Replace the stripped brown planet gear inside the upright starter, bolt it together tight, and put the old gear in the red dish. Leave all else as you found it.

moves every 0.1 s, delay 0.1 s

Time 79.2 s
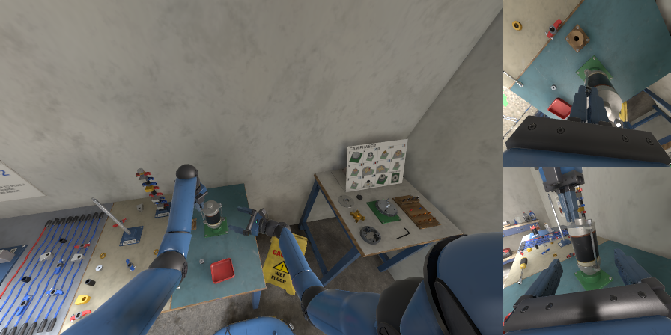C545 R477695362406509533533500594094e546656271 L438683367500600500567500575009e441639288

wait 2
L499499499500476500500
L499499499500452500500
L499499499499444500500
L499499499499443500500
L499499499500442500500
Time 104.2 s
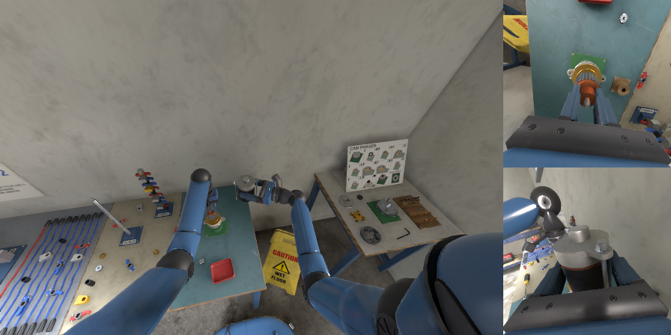C545 R490659378406509532532500595075e549654278 L449690368500600500402500481027e446638288

L499470498
L492477499
L482488500
L470500500
L461508501
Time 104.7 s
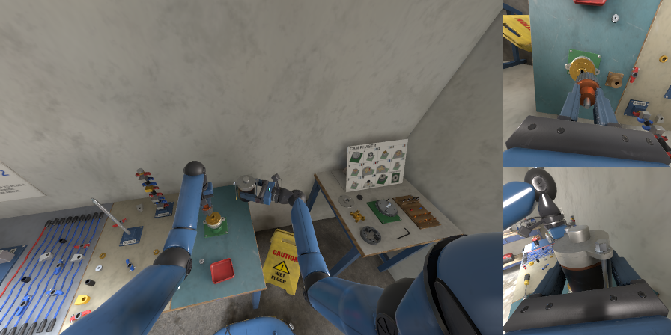C545 R489659378406509532532500595075e548654279 L443681369500600500402500481027e444637290

L458513502
L459515502
L461517501500500501500
L463518501
L470519500
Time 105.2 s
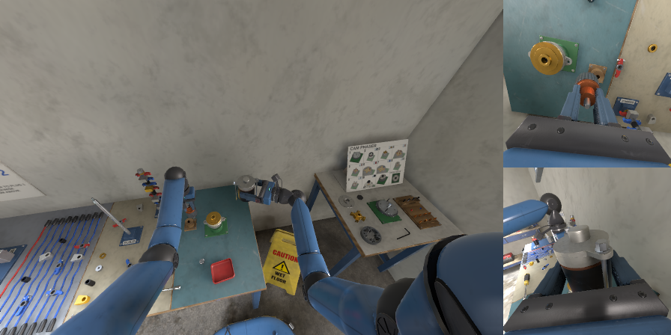C545 R490659378406509532532500595075e549654278 L423691371500600500402500481027e435635291

L479520500
L490522499
L498523498
L501518498
L502510499
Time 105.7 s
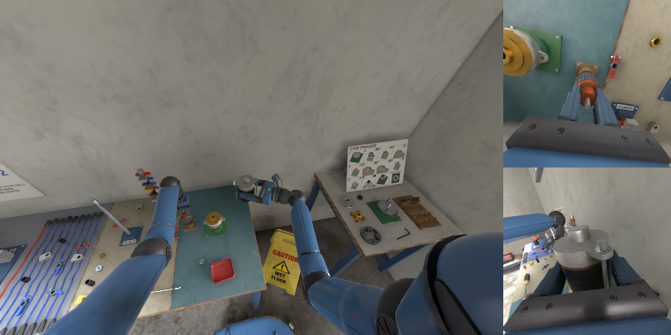C545 R490659378406509532532500595075e549654278 L413707371500600500402500481027e430631294

L501503498
hold
hold
L500498498500500500517
hold
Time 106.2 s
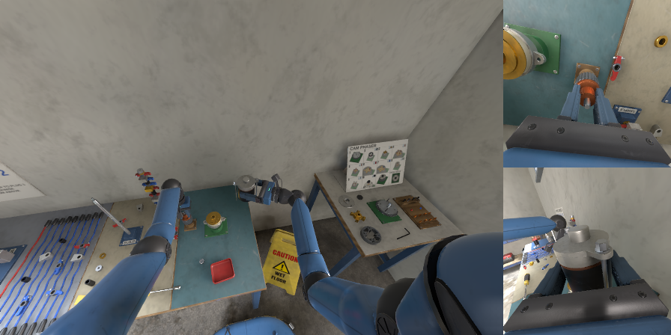C545 R490659378406509532532500595075e549654278 L413710371500600500402500481027e430630295

hold
hold
hold
L501500498
L501498498
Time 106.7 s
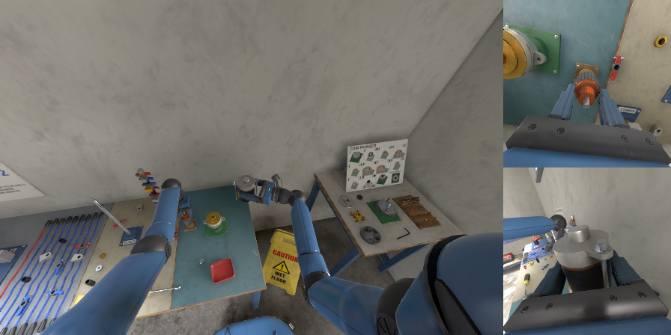C545 R490659378406509532532500595075e548654279 L413709372500600500402500481044e430630296

L500492499
L501485499501500500506
L506474498
L515468496500500500500
L528472496
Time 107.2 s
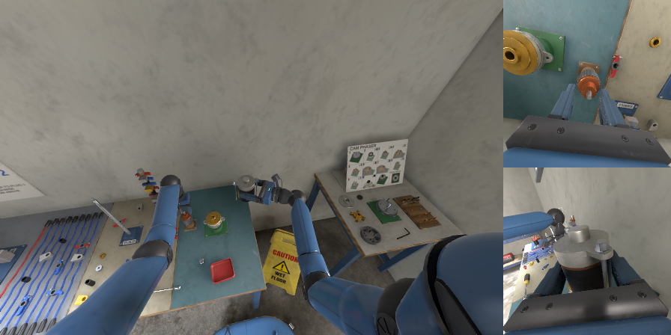C545 R490659378406509532532500595075e549654279 L415701371500600501402500481045e431632293

L540483495
L545496495
L547506495
L545513495
L541518495
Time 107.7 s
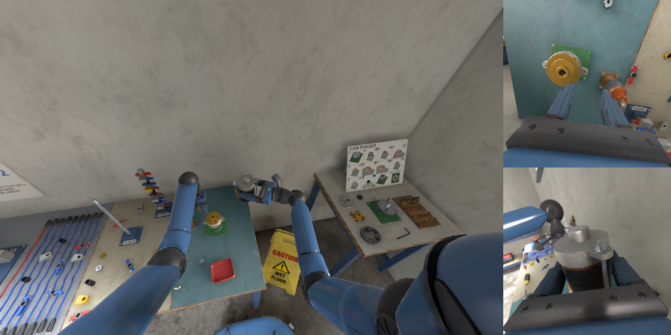C545 R489659378406509532532500595075e548654279 L437697370499600500402499481050e440637290

L531520496
L519519497
L509515498
L502510498
L500505499
